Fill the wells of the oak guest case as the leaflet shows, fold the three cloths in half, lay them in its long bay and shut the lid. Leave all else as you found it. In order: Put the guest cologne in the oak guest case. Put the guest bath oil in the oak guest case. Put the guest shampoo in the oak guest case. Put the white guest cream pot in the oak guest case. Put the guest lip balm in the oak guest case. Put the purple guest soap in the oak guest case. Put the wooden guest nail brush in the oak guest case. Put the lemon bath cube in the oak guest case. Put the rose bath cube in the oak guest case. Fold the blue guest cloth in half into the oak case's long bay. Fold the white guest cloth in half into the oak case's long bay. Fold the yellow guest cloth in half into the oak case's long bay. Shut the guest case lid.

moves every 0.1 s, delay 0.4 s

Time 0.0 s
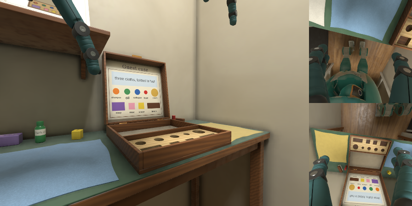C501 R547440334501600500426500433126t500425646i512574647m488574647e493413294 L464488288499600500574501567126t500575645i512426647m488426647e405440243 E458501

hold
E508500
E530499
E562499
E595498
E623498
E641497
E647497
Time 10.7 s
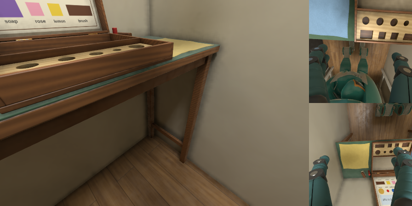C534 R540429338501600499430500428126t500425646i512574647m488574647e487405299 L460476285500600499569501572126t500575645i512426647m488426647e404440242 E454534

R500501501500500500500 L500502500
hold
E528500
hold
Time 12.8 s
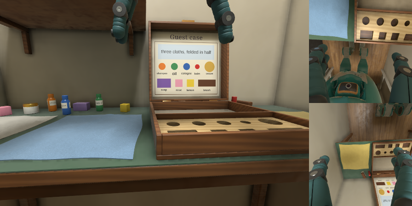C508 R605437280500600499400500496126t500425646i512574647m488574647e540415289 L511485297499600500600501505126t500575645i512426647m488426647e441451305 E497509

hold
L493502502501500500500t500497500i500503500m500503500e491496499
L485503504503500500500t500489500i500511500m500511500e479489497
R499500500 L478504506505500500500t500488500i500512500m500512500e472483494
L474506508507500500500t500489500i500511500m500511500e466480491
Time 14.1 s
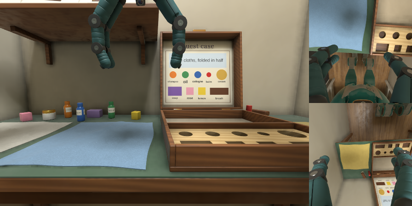C506 R607438276500600499400500500126t500425646i512574647m488574647e543416288 L494490304500599517600500500092t500557646i512448647m488448647e421444302 E500507

L468510518508500500500t500491500i500505500m500505500
L468510519507500500500t500492500
L470509520506500500500t500500499i500501500m500501500
L470509522506500500500t500493499i500507499m500507499
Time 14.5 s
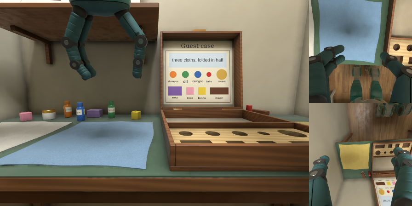C506 R607438276500600499400500500126t500425646i512574647m488574647e543416287 L479493311499596529600501500071t500549646i512461647m488461647e406447297 E500507

L471510523505500500500t500497500i500501500m500501500
L471510523505500501500t500494499i500505499m500505499
R500500500 L472510524505500501500t500498500i500498500m500498500
L473510525505500500500
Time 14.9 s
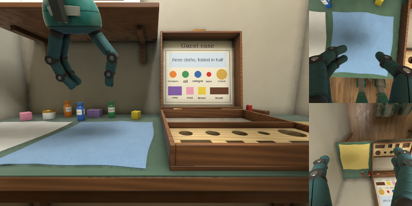C506 R607438276500600499400500500126t500425646i512574647m488574647e543416287 L466497320500592539600500500058t500540646i512465647m488465647e392451288 E500507

L474510526505500500500
L475510526505500500500
L476509526505499500500
L478509524505499500500
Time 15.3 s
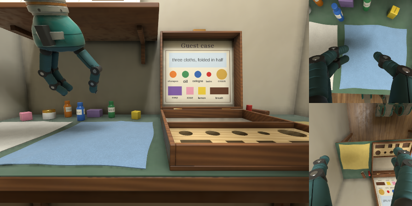C506 R607438276500600499400500500126t500425646i512574647m488574647e543416287 L452502331500588547600501499050t500535645i512468646m488468646e381455278 E500507

L482508521504500500500
L484507519503500500500
L488505516503500500500
L491504513
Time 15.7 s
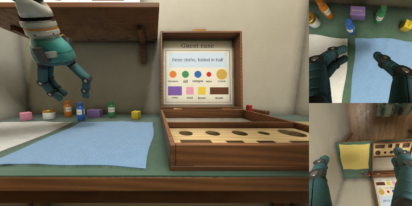C506 R607438276500600499400500500126t500425646i512574647m488574647e543416287 L442506342500585552600501500052t500535645i512467646m488467646e377457274 E500507

L495502507502500500500
L498501502501500500500
hold
hold
